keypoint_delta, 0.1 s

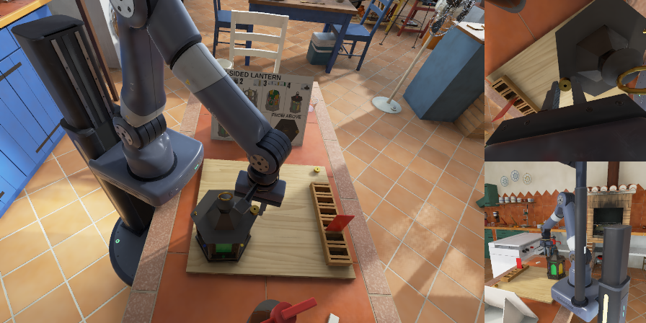R 79 546 312, 0 100 1, -97 0 24, 24. Base. Camera 748, 6 75 66, 100 -8 0

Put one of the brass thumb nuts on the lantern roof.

R499503499478499506524499495
